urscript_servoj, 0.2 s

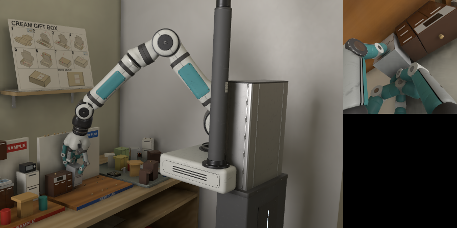R joints -37 30 106 -17 30 42, 552 326 110, 30 4 -95, 94 14 30, 38, tips 0 -49 146, -13 4 121, 9 13 149, -7 14 149, 20 7 93. Torso joints 636. Base. Camera -687 1110 534, 66 -74 -14, -74 -67 3
servoj([-0.6448, 0.5149, 1.8464, -0.2944, 0.5247, 0.7313])
rq_move(194)
set_thumb([0.000, -0.049, 0.146])
set_index([-0.013, 0.004, 0.121])
set_middle([0.009, 0.013, 0.149])
set_ring([-0.007, 0.014, 0.149])
set_little([0.020, 0.007, 0.093])
set_torso([0.636])
set_base([0.000, 0.000, 0.0000])

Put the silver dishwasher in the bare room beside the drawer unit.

servoj([-0.6500, 0.5116, 1.8757, -0.3279, 0.4717, 0.7786])
rq_move(218)
set_thumb([0.000, -0.034, 0.141])
set_index([-0.015, 0.005, 0.119])
set_middle([0.003, 0.000, 0.143])
set_ring([-0.002, 0.002, 0.143])
set_little([0.020, 0.007, 0.094])
